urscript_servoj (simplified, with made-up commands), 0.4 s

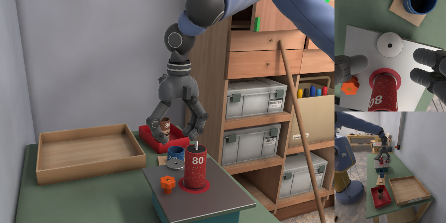R joints 135 22 -122 100 -70 38 -51, 750 -85 999, 0 0 -100, -82 -57 0, 58, tips 0 -41 166, 15 39 167, -15 39 167. Torso joints 467. Camera 727 656 1338, 7 -94 -34, -100 -8 2
servoj([2.3522, 0.3816, -2.1342, 1.7523, -1.2181, 0.6621, -0.8917])
rq_move(158)
set_thumb([0.000, -0.041, 0.166])
set_index([0.015, 0.039, 0.167])
set_middle([-0.015, 0.039, 0.167])
set_torso([0.467])

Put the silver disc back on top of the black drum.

servoj([2.2826, 0.4007, -2.1227, 1.7928, -1.1916, 0.5767, -0.8556])
set_thumb([0.000, -0.040, 0.165])
set_index([0.015, 0.040, 0.167])
